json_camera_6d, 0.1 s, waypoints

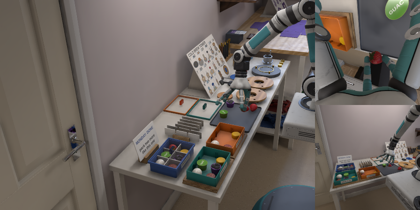R 418 7 1821, -2 99 15, 98 -1 18, 114, tips 0 -119 127, 112 -37 129, 29 41 147, -16 20 156, -112 -36 129. Base. Camera 988, -6 -88 -47
{"arm": {"position": [0.418, 0.007, 1.821], "rotation": [-0.181, -0.154, 0.971, 0.983, -0.011, 0.181], "gripper": 0.114, "thumb": [0.000, -0.119, 0.127], "index": [0.112, -0.037, 0.129], "middle": [0.029, 0.041, 0.147], "ring": [-0.016, 0.020, 0.156], "little": [-0.112, -0.036, 0.129]}, "base": [0.000, 0.000, 0.000]}

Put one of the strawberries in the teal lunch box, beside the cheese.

{"arm": {"position": [0.398, 0.022, 1.795], "rotation": [-0.550, -0.049, 0.834, 0.825, -0.191, 0.533], "gripper": 0.110, "thumb": [0.000, -0.119, 0.127], "index": [0.112, -0.036, 0.129], "middle": [0.025, 0.038, 0.146], "ring": [-0.012, 0.022, 0.155], "little": [-0.112, -0.036, 0.130]}, "base": [0.000, 0.000, -0.001]}
